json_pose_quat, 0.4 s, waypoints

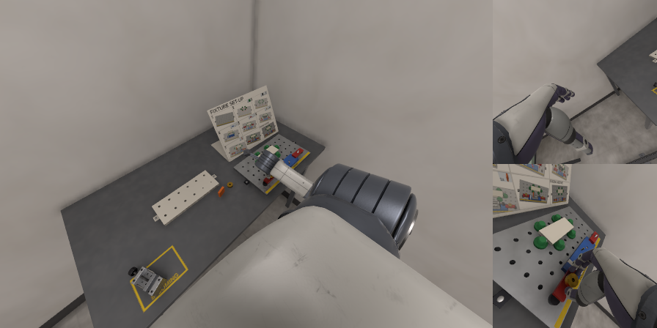R 361 -481 70, -1 1 -100, 19 -98 -1, 31, tips 15 23 124, 24 69 125, 6 69 125, -9 40 58, -22 41 53. L 333 512 484, 0 0 -100, -100 0 0, 96, tips 15 12 123, 21 -106 124, 4 -106 125, -13 -107 122, -28 -104 102. Base. Head -45 50. Camera 106 -53 720, 45 -45 -77, -71 -71 0
{"right": {"position": [0.361, -0.481, 0.070], "rotation": [0.003, -0.996, -0.094, 0.003], "gripper": 0.031, "thumb": [0.015, 0.023, 0.124], "index": [0.024, 0.069, 0.125], "middle": [0.006, 0.069, 0.125], "ring": [-0.009, 0.040, 0.058], "little": [-0.022, 0.041, 0.053]}, "left": {"position": [0.333, 0.512, 0.484], "rotation": [0.001, 0.707, -0.707, 0.000], "gripper": 0.096, "thumb": [0.015, 0.012, 0.123], "index": [0.021, -0.106, 0.124], "middle": [0.004, -0.106, 0.125], "ring": [-0.013, -0.107, 0.122], "little": [-0.028, -0.104, 0.102]}, "base": [0.000, 0.000, 0.000], "head": [-0.784, 0.874]}

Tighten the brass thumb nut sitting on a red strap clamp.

{"right": {"position": [0.360, -0.482, 0.070], "rotation": [0.003, -0.849, -0.529, 0.002], "gripper": 0.026, "thumb": [0.015, 0.028, 0.124], "index": [0.024, 0.066, 0.125], "middle": [0.006, 0.066, 0.125], "ring": [-0.010, 0.040, 0.066], "little": [-0.021, 0.039, 0.059]}, "left": {"position": [0.332, 0.511, 0.484], "rotation": [0.000, 0.707, -0.707, -0.001]}, "head": [-0.781, 0.874]}
